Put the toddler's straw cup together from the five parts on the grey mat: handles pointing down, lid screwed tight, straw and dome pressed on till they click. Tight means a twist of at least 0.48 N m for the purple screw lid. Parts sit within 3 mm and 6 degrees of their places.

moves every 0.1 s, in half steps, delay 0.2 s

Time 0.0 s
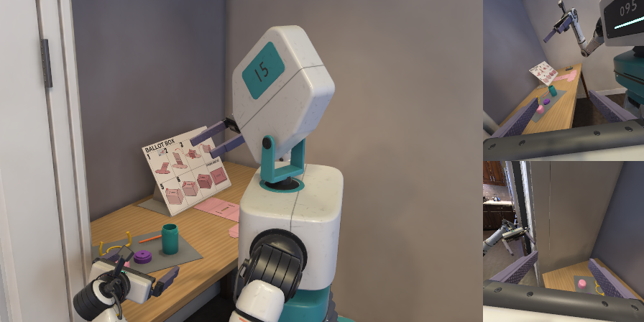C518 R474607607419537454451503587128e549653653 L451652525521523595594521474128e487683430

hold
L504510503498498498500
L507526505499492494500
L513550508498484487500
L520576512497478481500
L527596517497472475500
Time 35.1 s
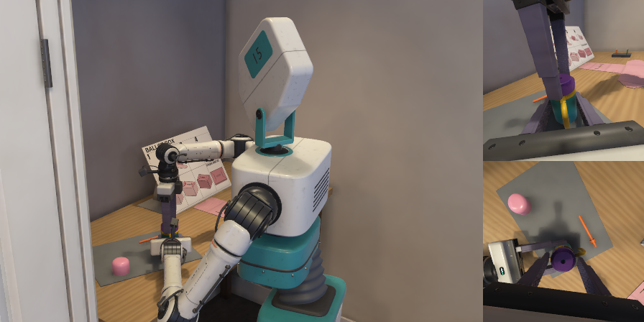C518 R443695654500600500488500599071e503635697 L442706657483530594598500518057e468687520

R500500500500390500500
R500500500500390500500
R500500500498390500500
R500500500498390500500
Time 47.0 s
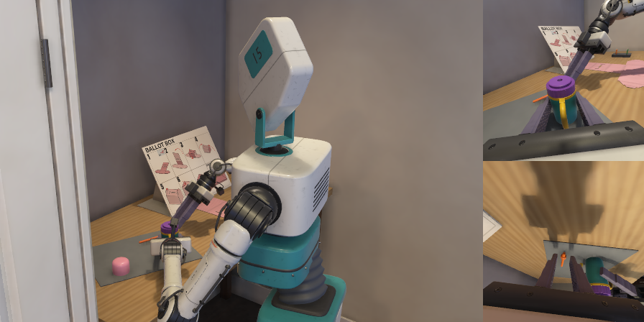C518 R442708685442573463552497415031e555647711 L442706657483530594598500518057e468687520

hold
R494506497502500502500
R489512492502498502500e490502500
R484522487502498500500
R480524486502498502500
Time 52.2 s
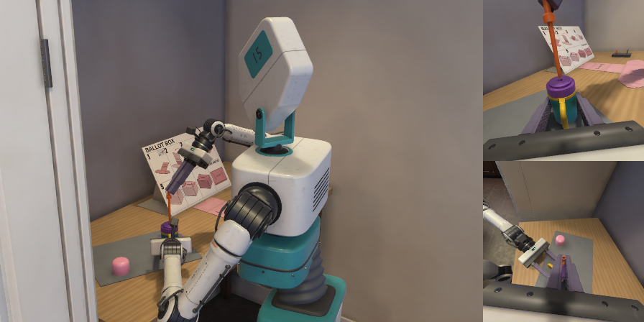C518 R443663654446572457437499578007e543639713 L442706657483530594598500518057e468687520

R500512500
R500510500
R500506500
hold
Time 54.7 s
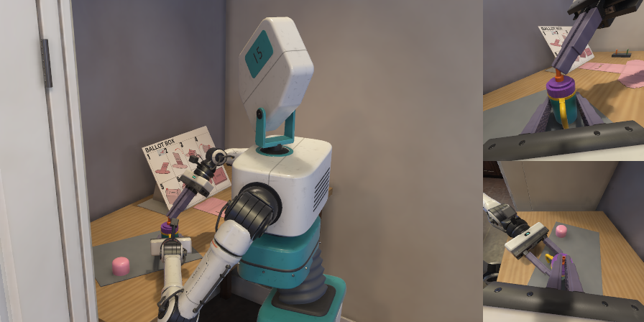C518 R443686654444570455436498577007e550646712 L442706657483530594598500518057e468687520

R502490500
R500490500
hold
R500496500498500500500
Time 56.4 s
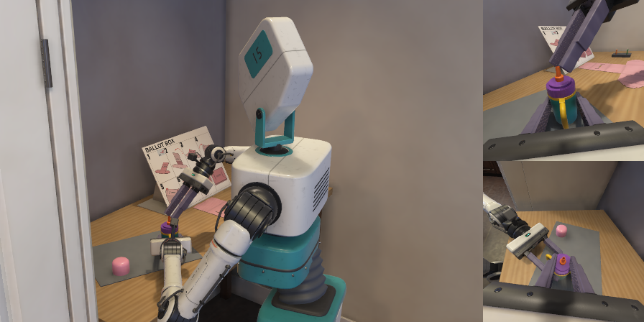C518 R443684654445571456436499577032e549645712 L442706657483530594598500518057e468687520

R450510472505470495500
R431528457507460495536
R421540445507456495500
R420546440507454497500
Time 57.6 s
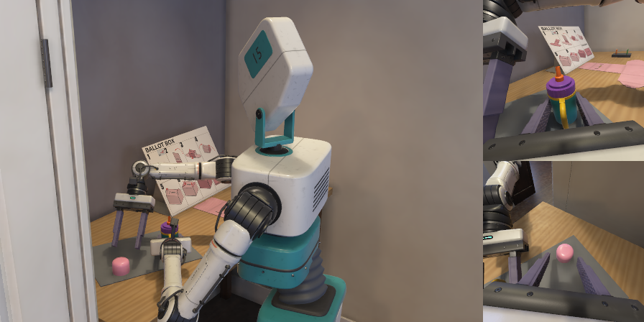C518 R409702626492577436401501513068e489649674 L442706657483530594598500518057e468687520

hold
hold
hold
R499508494
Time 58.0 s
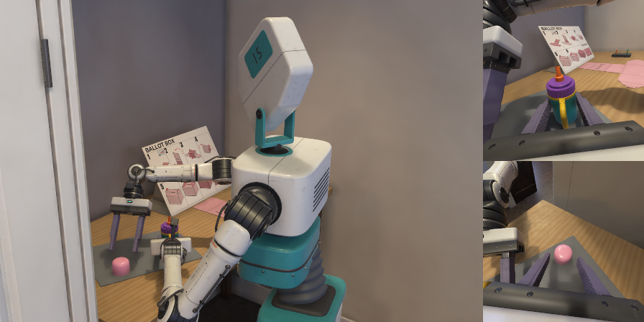C518 R408704625492577437401500513068e488649673 L442706657483530594598500518057e468687520

R498518487
R498530477
R497536471500500502500
R497536471
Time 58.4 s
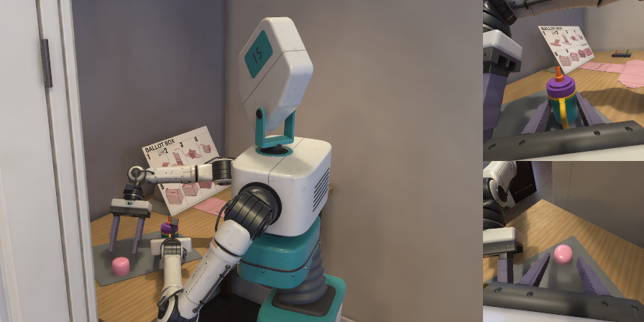C518 R408708623492577437401500513068e488651671 L442706657483530594598500518057e468687520

R497532475500500500460
R497524483500500500460
R498512489500500500460
hold
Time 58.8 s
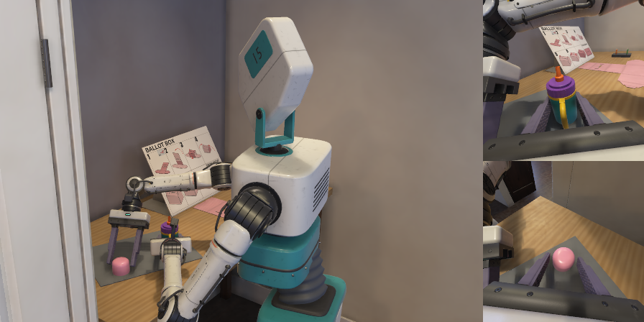C518 R407714617492577436401500513068e487653667 L442706657483530594598500518057e468687520

R500500498
R500500500500500502460
R500500500500500500490
R500500500500500500490
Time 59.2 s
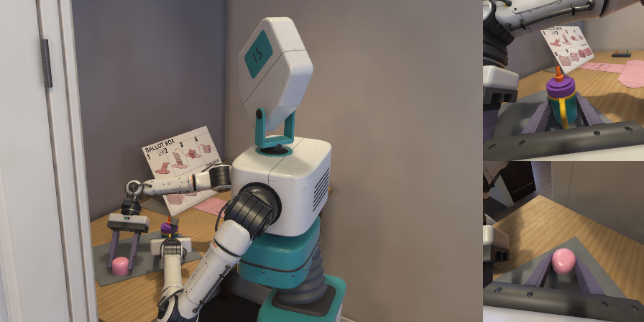C518 R407715616492577436401500513054e487654667 L442706657483530594598500518057e468687520

R500500500500500500490
hold
hold
hold
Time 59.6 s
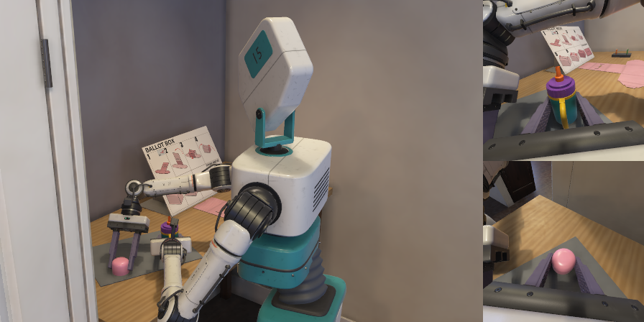C518 R407715617491577436401500513054e487654666 L442706657483530594598500518057e468687520

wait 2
R500490500
R500476502
R504458511500502500500
R508444524500506500500
R517434542500512500500
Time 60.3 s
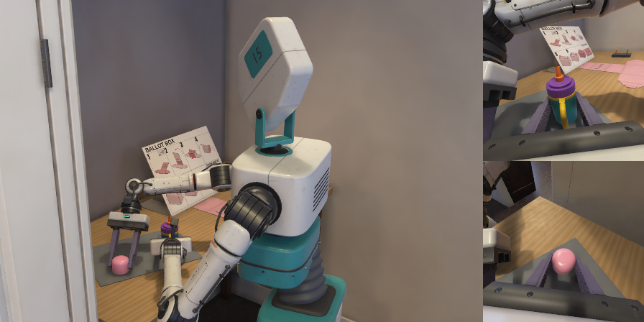C518 R407711617491577437401500513054e488652669 L442706657483530594598500518057e468687520

R526430558500516498500
R536432568500518498500
R544434569498520500500
R552438569498522500500
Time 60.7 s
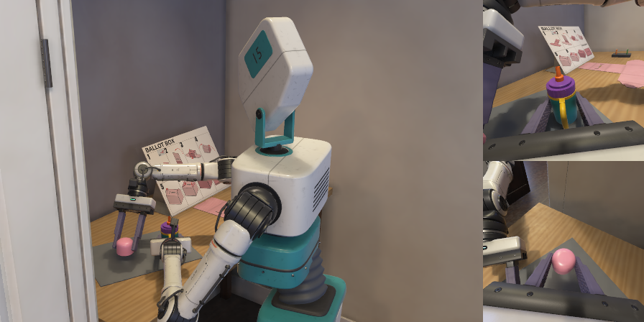C518 R411697627485578439403499524054e497650685 L442706657483530594598500518057e468687520

R561442564498522498500
R571450558498524498500
R576460553498524500500
R573474544498520500500
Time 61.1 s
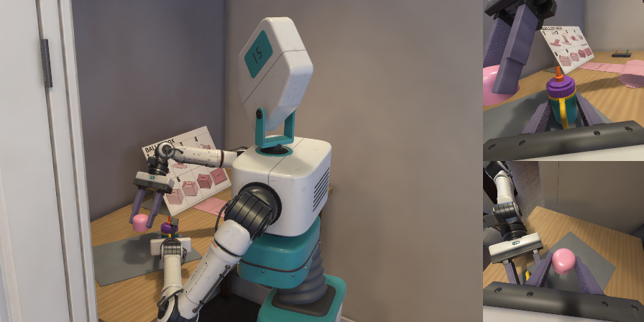C518 R424683642474577442409499541054e515647702 L442706657483530594598500518057e468687520

R565486532496518499500
R547498519496512499500
R527504509498506500500
R511504504500502498500
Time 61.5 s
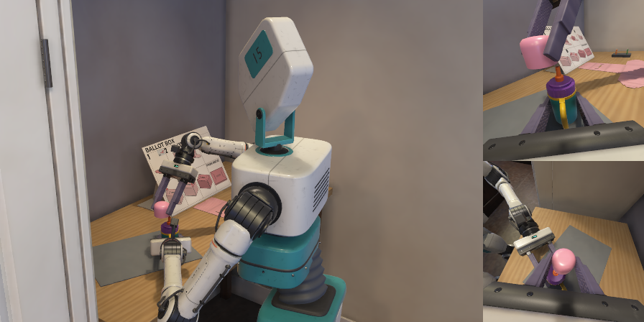C518 R440678651464576446417499555054e533645710 L442706657483530594598500518057e468687520

hold
hold
hold
hold
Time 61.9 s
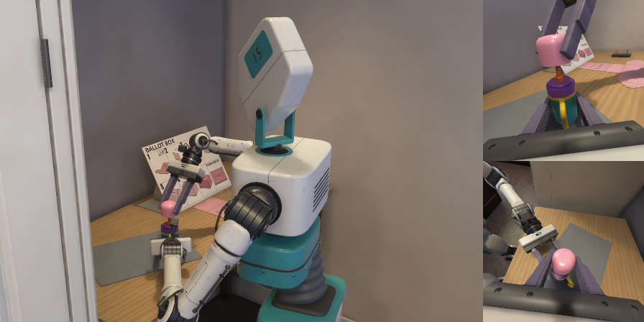C518 R441679652464577447417500556054e535645710 L442706657483530594598500518057e468687520

R500508500
R500514500
R500524502498502500500
R500530502
R500532502
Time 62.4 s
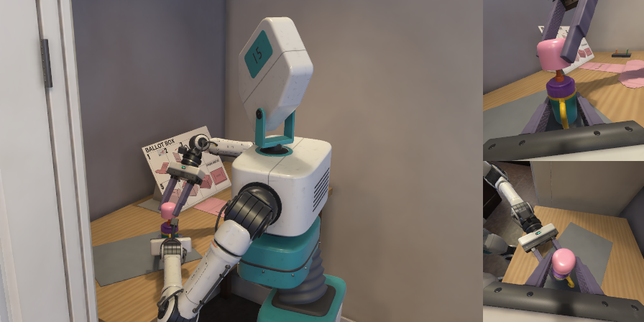C518 R441682652464576447417500556054e536646710 L442706657483530594598500518057e468687520

R500528502500502500500
R502526500
R500520500
R500518500
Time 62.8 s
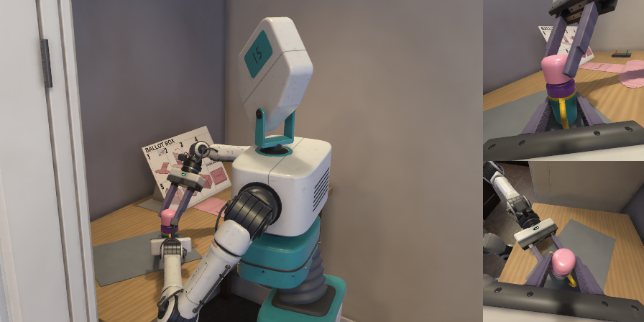C518 R441688652463576447418501557054e537648710 L442706657483530594598500518057e468687520

R500520500
R500524500
R500528500
R500524502
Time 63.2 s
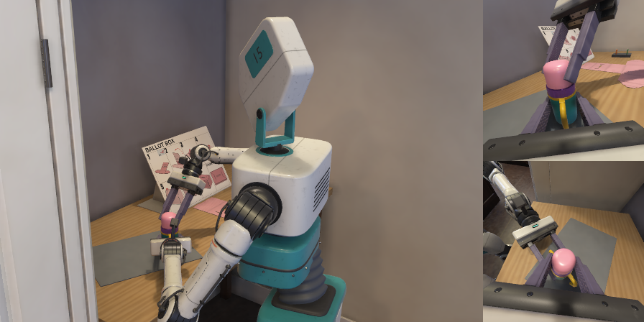C518 R441690652463576446418500557054e538649709 L442706657483530594598500518057e468687520

R500520502
R500512502
R500504500
R500498500
R500492500
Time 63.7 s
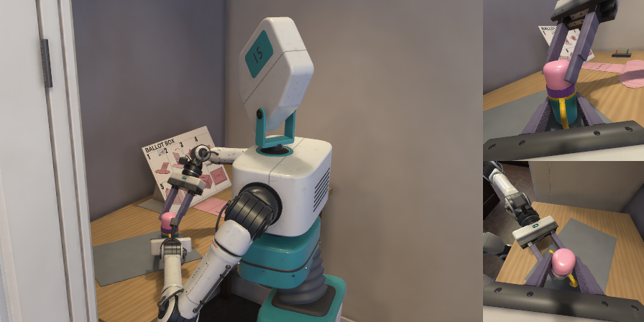C518 R441690652463576446418500557054e537649709 L442706657483530594598500518057e468687520

hold
hold
hold
R500498500
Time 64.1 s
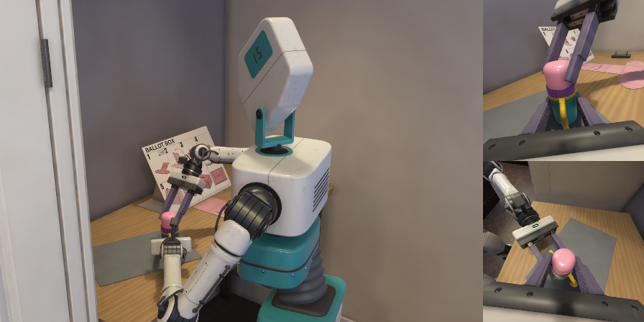C518 R441689652463576447418500557054e537648710 L442706657483530594598499518057e468687520

R500502500500500500526 L500506500498500502527
hold
hold
L500502500
R500500500500500498500
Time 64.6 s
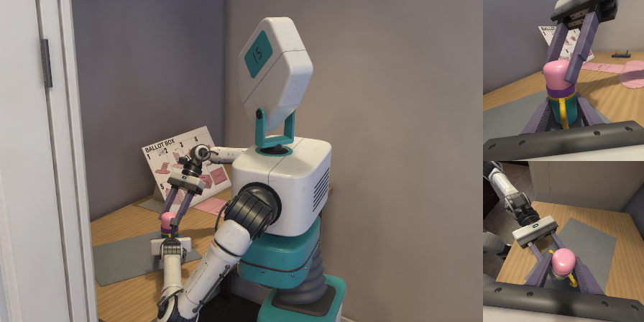C518 R441690652463576447418500557056e537649709 L442706657483530594598500518066e468687520

hold
R502500502 L500498500
R503494505 L501496492
R506486509 L503494482500500500511e511506484
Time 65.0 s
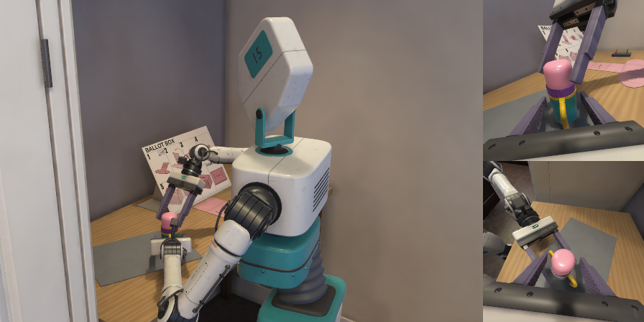C518 R441690652464576447418501557080e537648709 L442706657483530594598500518084e468687520

R513472517 L506490467e514506468
R518458524 L509484453500500500520e511498453
R521444530 L511480439e507492438
R522432535 L513478431e507486430
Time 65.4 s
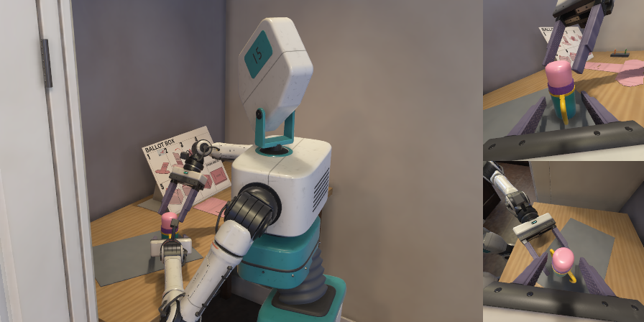C518 R444684656464576447418501557080e540645711 L443704650483531594598500518104e470688513

R524428535 L514478425e508480424
R522430533 L514476427e510476427
R518446526 L511482443e507478442
R511466516 L507488463e503482460
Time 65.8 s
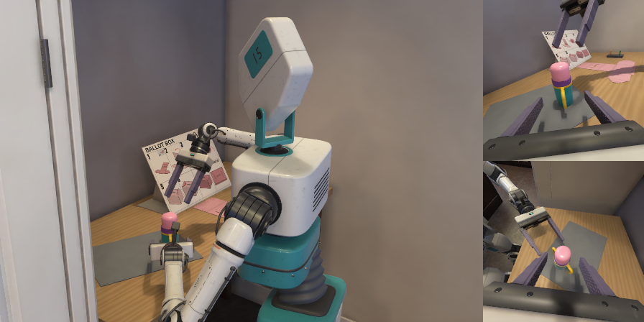C518 R449668663463576447418501557080e544639713 L446699634483531594598500518104e472684497

R504484509 L501494482
hold
R500500500
hold
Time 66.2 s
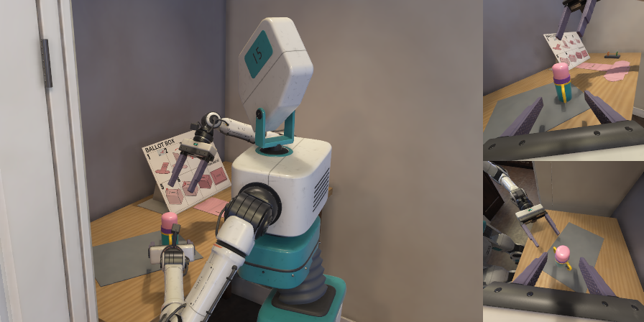C518 R450663665464576447418501557080e545637714 L447697629483531594598500518104e472681492

hold
hold
hold
hold
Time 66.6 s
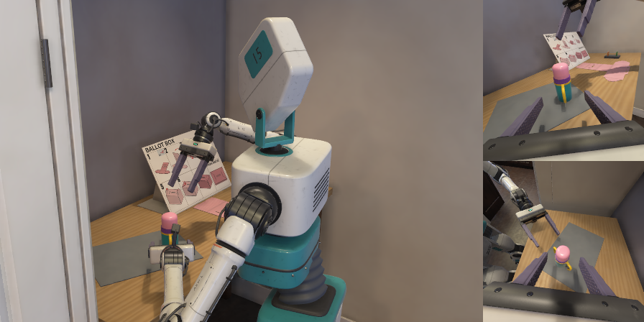C518 R450663665464576447418501557080e545637714 L447697629483531594598500518104e472681492

hold
hold
hold
hold
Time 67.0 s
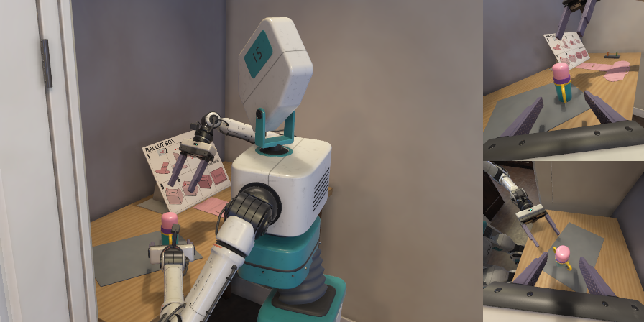C518 R450663665464576447418501557080e545637714 L447697629483531594598500518104e472681492

done
